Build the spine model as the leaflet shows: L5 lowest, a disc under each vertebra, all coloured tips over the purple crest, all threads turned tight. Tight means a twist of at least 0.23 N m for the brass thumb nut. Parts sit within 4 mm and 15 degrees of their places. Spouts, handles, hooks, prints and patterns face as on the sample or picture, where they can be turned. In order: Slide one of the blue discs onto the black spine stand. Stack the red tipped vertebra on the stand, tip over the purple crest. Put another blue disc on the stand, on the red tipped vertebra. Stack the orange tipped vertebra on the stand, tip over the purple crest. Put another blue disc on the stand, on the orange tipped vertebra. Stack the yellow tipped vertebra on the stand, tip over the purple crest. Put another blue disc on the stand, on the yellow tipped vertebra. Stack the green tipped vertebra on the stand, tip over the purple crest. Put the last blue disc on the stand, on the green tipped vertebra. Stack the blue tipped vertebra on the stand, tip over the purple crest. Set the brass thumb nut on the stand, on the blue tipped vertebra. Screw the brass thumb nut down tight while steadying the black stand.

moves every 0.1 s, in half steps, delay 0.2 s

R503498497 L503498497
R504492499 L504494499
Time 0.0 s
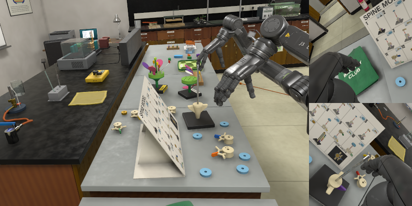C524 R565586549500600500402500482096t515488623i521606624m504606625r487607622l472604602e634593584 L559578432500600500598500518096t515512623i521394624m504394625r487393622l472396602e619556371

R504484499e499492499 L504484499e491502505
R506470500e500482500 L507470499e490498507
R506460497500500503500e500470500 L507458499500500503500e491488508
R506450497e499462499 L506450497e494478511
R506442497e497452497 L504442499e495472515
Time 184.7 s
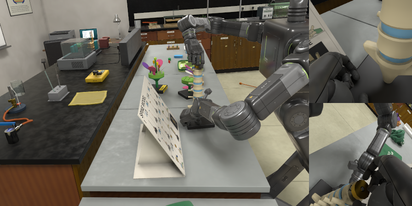C524 R546584542500600500538500407025t516519607i516575608m507543574r490540566l479539559e581548623 L539653532529586541582500443015t517475607i517432608m506457574r490460566l479461559e561593423

hold
hold
hold
Lt499501500
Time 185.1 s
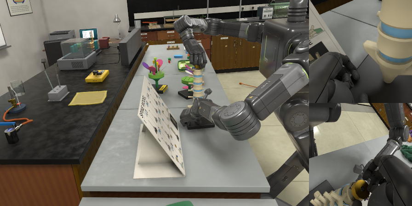C524 R546584542500600500543500410025t516519607i516575608m507543574r490540566l479539559e580548622 L539653532529586541582500443015t517475606i517432607m506457574r490460566l479461559e561593423

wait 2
R501498499 Lt498500501
hold
Li500501500
hold
Ri500499500
Rt501504499i501495500 Li500499500
hold
R501498499501504501500i501495500
R501498499500508500500i500495500e507490504
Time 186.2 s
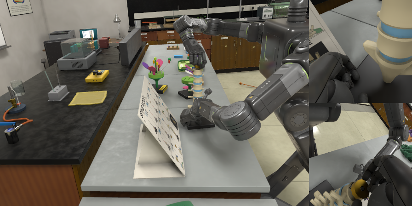C524 R546584542500600500543500410020t516522606i517571608m507543574r490540566l479539559e580548622 L539653532529586541582500443015t517474606i517432608m506457574r490460566l479461559e561593423

R501498499500520500500t500501500i500498500
R501498501500538500500i500498499 Li500501500
R500498503501566501500t500506499i501494498m500500497r500501498l500500498 L501504499499500501500i500501500
R500500503500592500500t501509497i502491496r500500497
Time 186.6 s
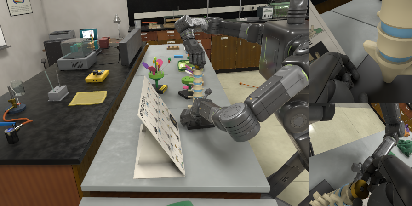C524 R546584542500600500529500404018t517523606i517569608m507543574r490540566l479539559e582547624 L539653532529586541582500443015t517474606i517431608m506457574r490460566l479461559e561594422

R501498501499604501500t501507498m500500497r500500497l501500497e560468537 Lt498501501
R501498501499600501500t501507498m500500497r500500497
R503498500499594501500t501509497i501490496m500500497r500500497l501501498
R503500500500592500500m500500497r500500497l500500498
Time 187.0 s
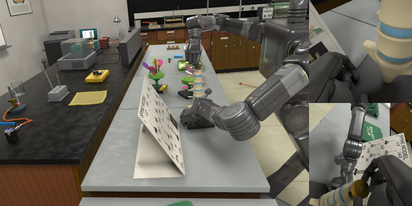C524 R546584543500600500464500407016t517524606i518568607m507543570r490540562l479539556e593542631 L539653532529587541582500443015t517474607i517432608m506457574r490460566l479461559e561593423

R503498500500590500500m500500497r500500497l500500498e502466493
R501498499500592500500m500500497l500500498e484454480
R503500497500594500500m500500497r500501497l500501498
R503500497500598500500e448454453
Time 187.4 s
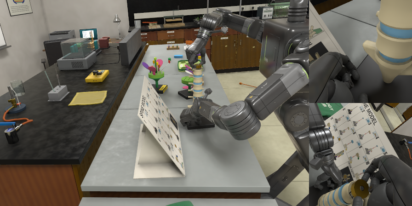C524 R546585543500600500415500447016t517525606i517568607m507543566r490540559l479540554e594535631 L539653532529587541582500443015t517474606i517432608m506457574r490460566l479461559e561593423

R501500499500606500500m500501498l500501498 Lt499501501
R500500497500612500500r499501499e423446408
R500498497501616499500
R500498497501612499500e437446392 Lt499501501
